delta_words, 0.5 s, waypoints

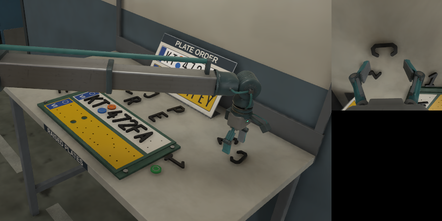R 280 674 934, 0 100 0, -67 0 -74, 83. Camera 710, 4 51 86, 100 -7 0

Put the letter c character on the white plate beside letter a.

R right 12 down 34 near 4 ccw 2
